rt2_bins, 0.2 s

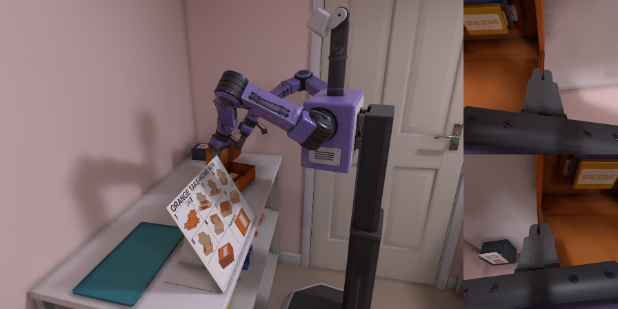R 527 -146 186, 43 4 -90, -16 99 -3, 2. L 541 93 187, 41 -8 -91, 27 96 3, 2. Base. Camera -133 1180 671, 45 -83 -34, -89 -46 -4

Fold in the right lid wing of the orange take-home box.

0 124 134 126 133 120 102 255 123 123 125 124 121 155 255 128 128 128
